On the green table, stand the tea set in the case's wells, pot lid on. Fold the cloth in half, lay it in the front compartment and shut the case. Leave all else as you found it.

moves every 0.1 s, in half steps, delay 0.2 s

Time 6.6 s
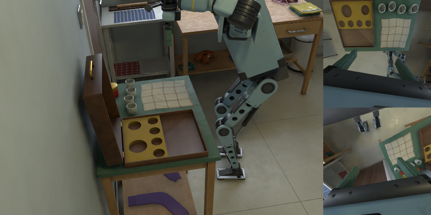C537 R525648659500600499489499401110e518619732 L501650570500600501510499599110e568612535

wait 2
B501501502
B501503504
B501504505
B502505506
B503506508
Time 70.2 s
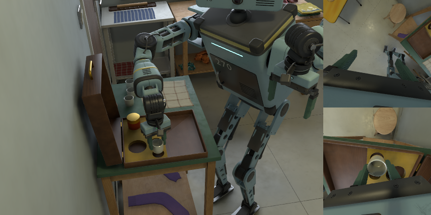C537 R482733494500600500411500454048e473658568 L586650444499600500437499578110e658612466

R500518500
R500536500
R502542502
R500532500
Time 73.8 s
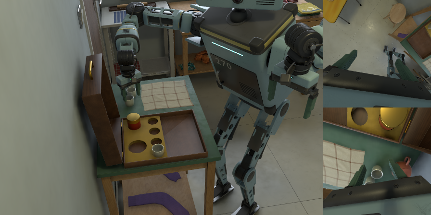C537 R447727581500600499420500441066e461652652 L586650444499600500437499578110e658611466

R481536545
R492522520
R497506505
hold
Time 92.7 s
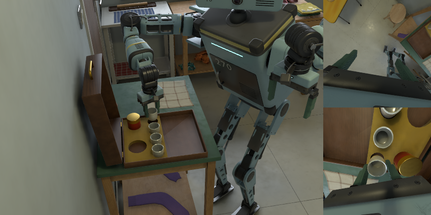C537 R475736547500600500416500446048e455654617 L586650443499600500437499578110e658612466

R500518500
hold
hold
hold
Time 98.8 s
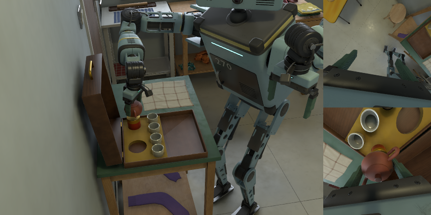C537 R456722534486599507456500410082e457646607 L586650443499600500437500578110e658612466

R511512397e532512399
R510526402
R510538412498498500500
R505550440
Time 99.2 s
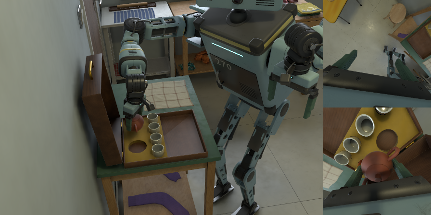C537 R459726512486599507456500410082e463650585 L586650443499600500437500578110e658612466

R502552469
R500534490
R500510498
hold
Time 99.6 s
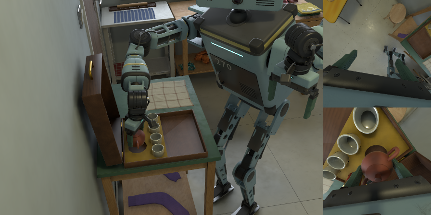C537 R459735506486599507457500410082e467658576 L586650443499600500437499578110e658612466

hold
R500520502
R500540502
R500544502
R500532500
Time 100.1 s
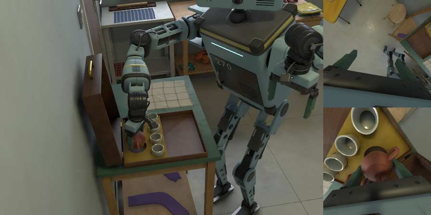C537 R459739506486599507457500410082e468660576 L586650443499600500437499578110e658612466

R502518502
hold
hold
R500500500
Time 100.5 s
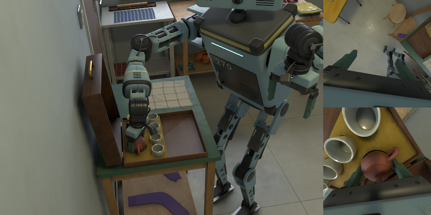C537 R459743506486599507457500410082e468662575 L586650443499600500437499578110e658612466

hold
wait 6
R500498500500500500513
R500500500
hold
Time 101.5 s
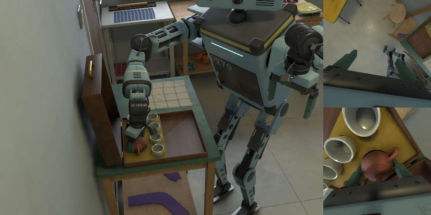C537 R459743506486599507457500410089e468662575 L586650443499600500437499578110e658612466

hold
hold
R500494500 L498510511500506500500
R500484500 L495526526500514500500
R502468500 L495544542500524500500
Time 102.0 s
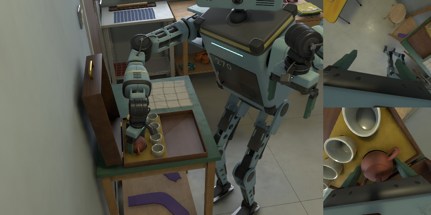C537 R459743506486599507457500410095e468662575 L586651444499600500437499578110e658612466

R504454501500502500500 L493558553500534500500
R513448501500504498500 L488566558500538500500
R523448501499506496500 L483568557500538500460
R535456501497508495500 L475570546500538500460
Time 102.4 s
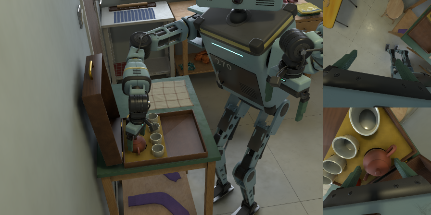C537 R460735506486599506456500410095e467657577 L584661453500600500454500589110e660617463

R547466500497510495500 L465572536502538502460
R554478503497510495500 L458572525502538502460
R558484502497508495500 L453574518502538500464
R560490502497508495500 L448574517500538500500
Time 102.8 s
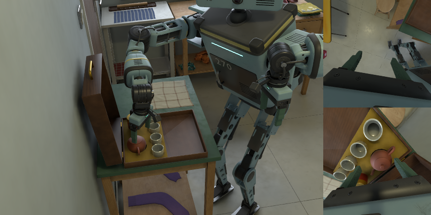C537 R468726506490599505450499413095e466653578 L578677463500600500481500598069e654617459

R562496501499508494460 L448574517500538502500
R562498501499508494460 L448574517500538502500
R562500501497508497460 L448576515500538502500
R562502501497508497463 L448576515500538502500
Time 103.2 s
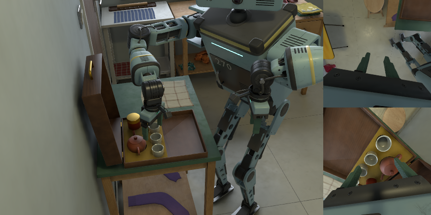C537 R483724506495600503444500417077e467652578 L566695467500600500514500599040e637614454

R562502501497508495500 L448574515500538502500
R560502502497508495500e508496490 L448574515500538500500e413534474
R556504502497508495500e508496488 L448574515500538500500e420554470
R546506503 L450572513500536502500e433564471
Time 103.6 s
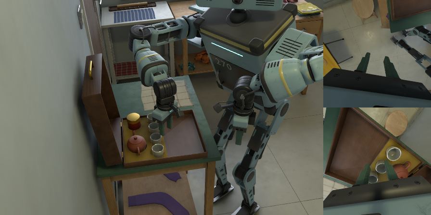C537 R496724506498600501439499421040e468651575 L555711471501600500542499591040e617617450

R533506501500502498500 L453566512500534502500e444568475
R518504500 L467546509500524502500e464552483
L484522503e484526493
L496504499498502502500
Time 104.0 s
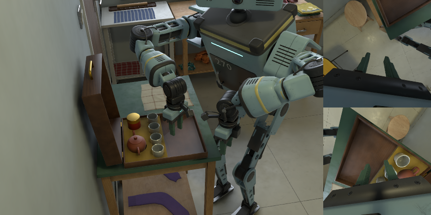C537 R504725507500600500437500422040e470651573 L546724474501600501561499579040e605630445

hold
R500498500
B499499497
B498496489
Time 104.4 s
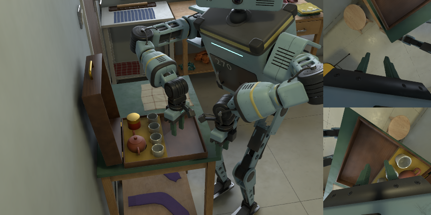C537 R504726507500600500437500422040e470652573 L545726474500600500563500578040e604631445

B495492477
B492489466
B490485456
L500498502 B488482447
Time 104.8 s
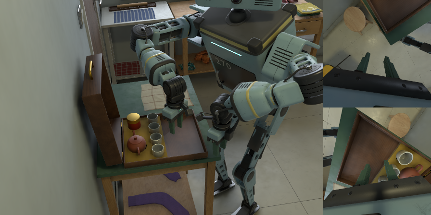C537 R499726515500600500433500426040e469652584 L538726480500600500568500574040e596631447

B485480439
B483478432
B482476427
B482475423
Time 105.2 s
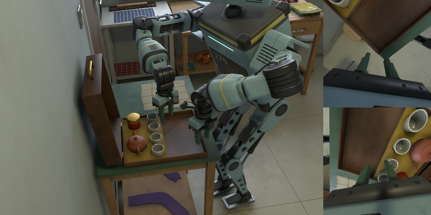C537 R489726543500600500420500439040e471652616 L521726501500600500580500560040e572631459

B481474421
B481474422
B482475423
B483477427
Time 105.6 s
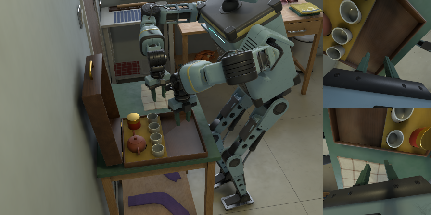C537 R483726582500600500408500460040e483652657 L504726533500600500592500540040e543631480

B483478432
B485480438
B487482445
B490485455
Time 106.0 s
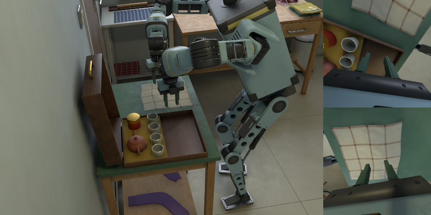C537 R486726616500600500402500480040e501652689 L496726564500600500598500520040e523631504

B492488465
B495492476
B497496487
hold
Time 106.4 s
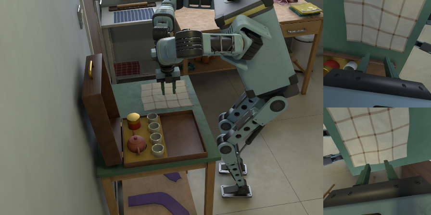C537 R490726634500600500400500491040e514652705 L495726581500600500600500509040e515631518

hold
hold
hold
hold
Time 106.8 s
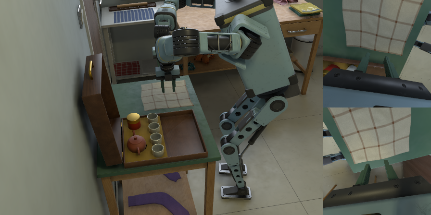C537 R490726634500600500400500491040e514652705 L495726582500600500600500508040e514631519

hold
hold
R492522500 L494520501500498500500e492522500
R485544499500498500500 L489544504500496500500e482546502
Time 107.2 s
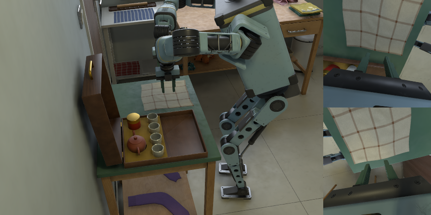C537 R490726635500600500400500491040e514652706 L494726582500600500600500508040e514631519

R485568499 L489566504500496500500e475552509
R487576499 L490572502
R496574501 L498568500500498500500
R500558500 L500552502
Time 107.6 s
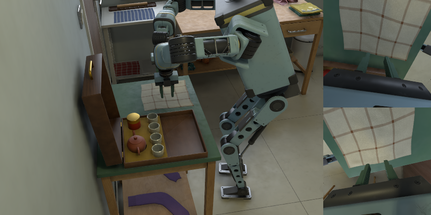C537 R487741635500600500400500491040e514659703 L492740583500600500599500511040e510641521

R500540500 L500536502
R500530500 L502528500
R500516500
L500504500
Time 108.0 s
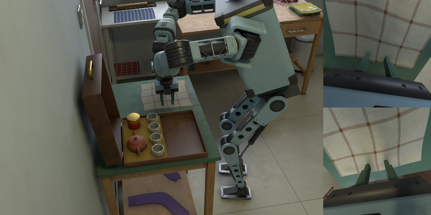C537 R487749635500600500400500491039e514665701 L493748583500600500599500511040e507645524

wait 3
L498502500
L498504500
L500506500
L500506500
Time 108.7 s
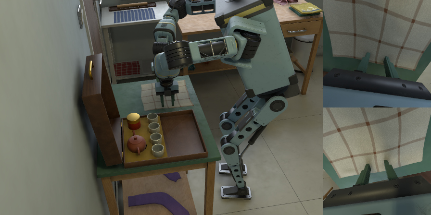C537 R487749635499600500400499491039e514665701 L492748583500600500599500511040e507646524

hold
R500504500500500498497 L500506500500500498497
hold
R502504500500500498497 L502506500502500500497
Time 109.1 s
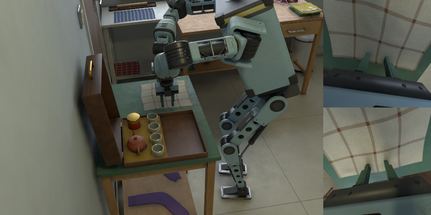C537 R487749635500600500400500491037e514665701 L492748583500600499599500511038e507646525

R502506500
R502506500500500500497 L502504500500500498497
hold
R502504502500498498497 L502506500500500500497
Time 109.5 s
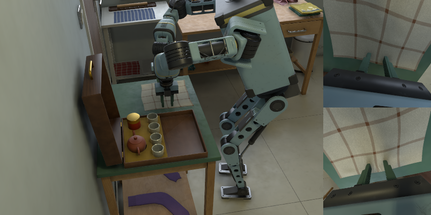C537 R487749635499600500400499491033e514665701 L492748583500600500599500511033e507646524

hold
R502504500500500498497 L502506500502500498497
R502506500
R502506500500500500497 L502506500500500500497
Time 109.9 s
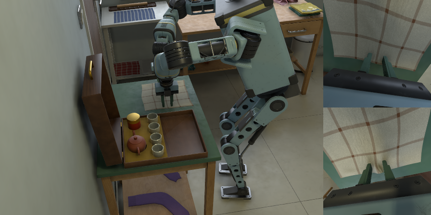C537 R487749635500600500401500490028e514665701 L492748583500600500599500511029e507646524

hold
R502504502500500498497 L504506499500502498497
hold
R502506500500500498497 L502504500500500498497
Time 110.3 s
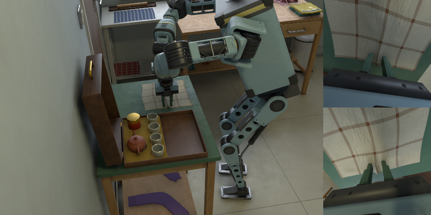C537 R487749635499600500401499490024e514665701 L492748583499600500599501511025e507646524

L502506500
R502506502500500500497 L502506500502500500497
hold
R502504502500502498497 L502506500500500498497
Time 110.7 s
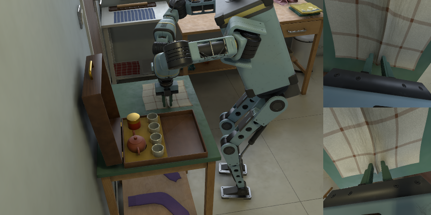C537 R487749635499600500401499490020e514665701 L492748583499600500599501511020e507646524

hold
R500506500500500500497 L502506500500500500497
hold
R502506500500500498497 L502506500500500498497
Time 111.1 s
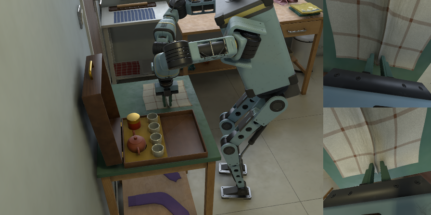C537 R487749635499600500400499490015e514665702 L492748583499600500599501511016e507646525

R500506500500500498500
R500506502500500500497 L502506498502500500497
L502506498502500500500
R502504502500500498497 L502506500500500498497
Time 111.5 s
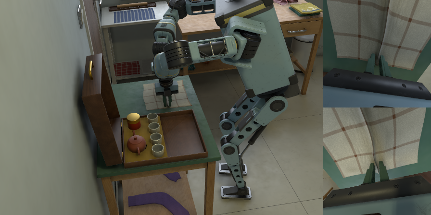C537 R487749635499600500400499490012e514665702 L492748583499600500599501511012e507646524

hold
R500506500500500500497 L502506500500500500497
hold
L502506498500500498497
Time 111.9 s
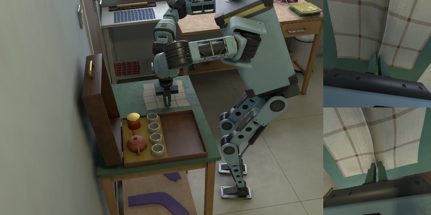C537 R487749635500600500400500490003e514666702 L492748583499600500599501511003e507646524

L502506498500500498500
hold
L502506498500500500507
hold
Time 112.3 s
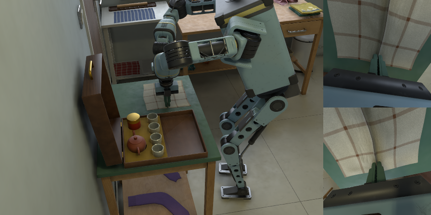C537 R487749635500600500400500490003e514666702 L492748583500600500599500511002e507646524

hold
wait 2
R498482500 L502480498
R498458500 L500454498
R498440500 L498434500
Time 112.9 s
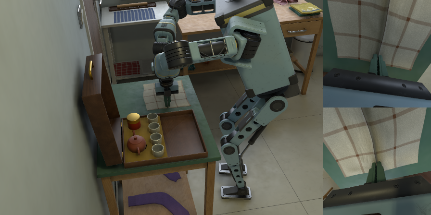C537 R487747635500600500400500490002e514665702 L493747583500600500599500511003e508645524

R502434502 L502428500500502498500
R500422500502504500500 L500414498500506498500
R500414500502508498500 L498406498500508500500e530458477
R500408500500510498500 L494400499500510500500e530460479
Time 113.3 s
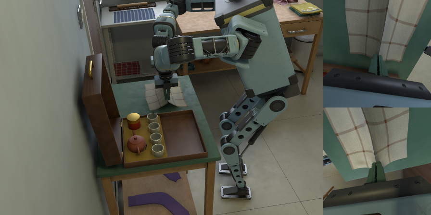C537 R487733635499600500400499491002e514657704 L492731583500600500600500509003e512635520

R496406501500510500500 L486402501500510498500e524464489
R485408505500510500500 L462414504498512498500
R471418508502512498500 L440430507498512498500
R465438509502510498500 L432452508500508500500
